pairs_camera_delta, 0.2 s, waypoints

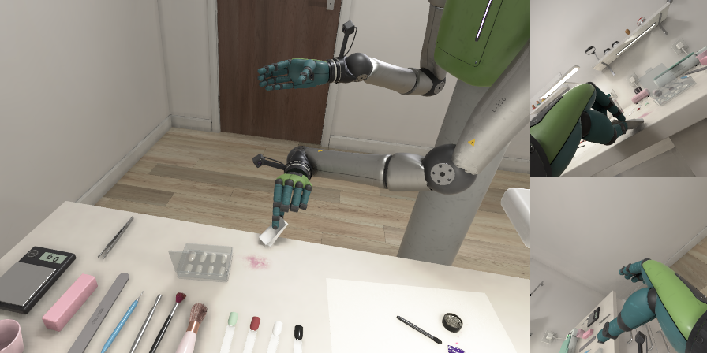R 39 -241 855, -61 45 -65, -79 -29 54, 96, tips 15 -12 123, 21 106 124, 4 106 125, -13 107 122, -28 104 102. L 24 95 712, -22 91 -36, 9 39 92, 0, tips 15 -38 124, 17 -52 125, 6 -45 64, -10 -43 57, -22 -41 52. Camera 499, 4 -84 -55

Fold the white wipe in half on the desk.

R: position x=+0 y=+0 z=+0 | L: position x=+0 y=+9 z=+10 rotation rx=+0.3 ry=+0.0 rz=+0.0 thumb thumb_x=+0 thumb_y=-6 thumb_z=-2 index index_x=+1 index_y=+5 index_z=-2 middle middle_x=+0 middle_y=+0 middle_z=+0 ring ring_x=+0 ring_y=+0 ring_z=+0 little little_x=+0 little_y=+0 little_z=+0
